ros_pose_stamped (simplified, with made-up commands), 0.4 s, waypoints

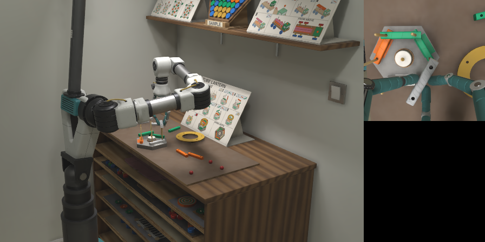R 489 1 122, 0 0 -100, 82 -57 0, 13, tips 0 -16 200, 10 8 198, -7 7 199. Base. Camera -832 -1754 863, 60 73 -32, 77 -64 0
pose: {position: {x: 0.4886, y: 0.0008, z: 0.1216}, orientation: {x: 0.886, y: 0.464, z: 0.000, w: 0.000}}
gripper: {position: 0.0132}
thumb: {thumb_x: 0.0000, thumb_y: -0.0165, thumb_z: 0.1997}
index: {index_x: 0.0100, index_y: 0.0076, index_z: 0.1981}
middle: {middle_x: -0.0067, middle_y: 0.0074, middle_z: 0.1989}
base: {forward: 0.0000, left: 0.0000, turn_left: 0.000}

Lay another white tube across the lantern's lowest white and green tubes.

pose: {position: {x: 0.4892, y: 0.0004, z: 0.0846}, orientation: {x: 0.886, y: 0.464, z: 0.001, w: 0.000}}
gripper: {position: 0.0000}
thumb: {thumb_x: 0.0000, thumb_y: -0.0107, thumb_z: 0.1979}
index: {index_x: 0.0079, index_y: 0.0047, index_z: 0.1972}
middle: {middle_x: -0.0030, middle_y: 0.0023, middle_z: 0.1973}
base: {forward: 0.0000, left: 0.0001, turn_left: 0.000}
